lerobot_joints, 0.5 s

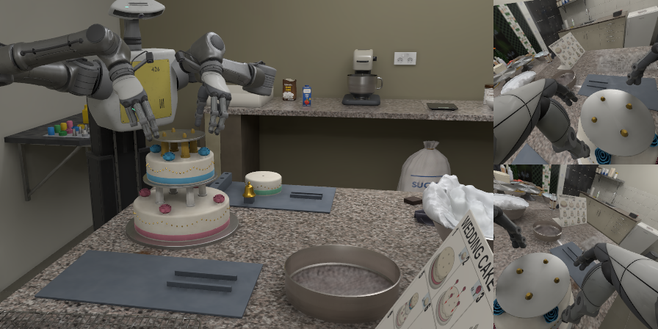R joints 74 82 -55 105 -106 74 -106, 633 -308 280, 10 25 -96, 90 -43 -2, 90, tips 10 -2 134, 26 104 136, 7 104 135, -11 44 71. L joints 84 20 -57 91 54 -82 79, 682 -164 279, -7 -28 -96, -99 17 2, 89, tips 10 2 134, 26 -104 135, 7 -103 136, -11 -43 72. Torso joints 731. Base. Camera 1792 -1015 547, -72 65 -26, 67 74 -1
{"right_j1.pos": 74.0, "right_j2.pos": 81.6, "right_j3.pos": -54.5, "right_j4.pos": 105.1, "right_j5.pos": -106.4, "right_j6.pos": 74.4, "right_j7.pos": -105.6, "right_grip.pos": 86, "right_thumb_x.pos": 10.0, "right_thumb_y.pos": -2.1, "right_thumb_z.pos": 133.5, "right_index_x.pos": 25.8, "right_index_y.pos": 104.0, "right_index_z.pos": 135.6, "right_middle_x.pos": 6.9, "right_middle_y.pos": 103.6, "right_middle_z.pos": 135.4, "right_ring_x.pos": -10.6, "right_ring_y.pos": 43.6, "right_ring_z.pos": 71.5, "left_j1.pos": 84.4, "left_j2.pos": 19.7, "left_j3.pos": -56.8, "left_j4.pos": 90.8, "left_j5.pos": 54.3, "left_j6.pos": -81.8, "left_j7.pos": 79.3, "left_grip.pos": 86, "left_thumb_x.pos": 10.1, "left_thumb_y.pos": 1.5, "left_thumb_z.pos": 133.5, "left_index_x.pos": 25.7, "left_index_y.pos": -103.5, "left_index_z.pos": 135.3, "left_middle_x.pos": 6.9, "left_middle_y.pos": -103.2, "left_middle_z.pos": 135.6, "left_ring_x.pos": -10.7, "left_ring_y.pos": -43.2, "left_ring_z.pos": 71.6, "t1.pos": 731.0, "forward.pos": 0.0, "left.pos": 0.0, "turn_left.pos": 0.0}

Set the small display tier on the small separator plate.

{"right_j1.pos": 75.4, "right_j2.pos": 81.5, "right_j3.pos": -53.9, "right_j4.pos": 104.3, "right_j5.pos": -105.3, "right_j6.pos": 76.0, "right_j7.pos": -106.4, "right_grip.pos": 86, "right_thumb_x.pos": 9.6, "right_thumb_y.pos": -1.2, "right_thumb_z.pos": 133.5, "right_index_x.pos": 25.7, "right_index_y.pos": 104.0, "right_index_z.pos": 135.6, "right_middle_x.pos": 6.9, "right_middle_y.pos": 103.4, "right_middle_z.pos": 135.4, "right_ring_x.pos": -10.6, "right_ring_y.pos": 43.1, "right_ring_z.pos": 71.0, "left_j1.pos": 85.6, "left_j2.pos": 20.0, "left_j3.pos": -55.8, "left_j4.pos": 90.5, "left_j5.pos": 55.5, "left_j6.pos": -82.7, "left_j7.pos": 78.7, "left_grip.pos": 86, "left_thumb_x.pos": 10.3, "left_thumb_y.pos": 1.7, "left_thumb_z.pos": 133.5, "left_index_x.pos": 25.6, "left_index_y.pos": -103.8, "left_index_z.pos": 135.3, "left_middle_x.pos": 6.9, "left_middle_y.pos": -103.4, "left_middle_z.pos": 135.6, "left_ring_x.pos": -10.7, "left_ring_y.pos": -43.4, "left_ring_z.pos": 71.3, "t1.pos": 731.0, "forward.pos": 0.0, "left.pos": 0.0, "turn_left.pos": 0.0}
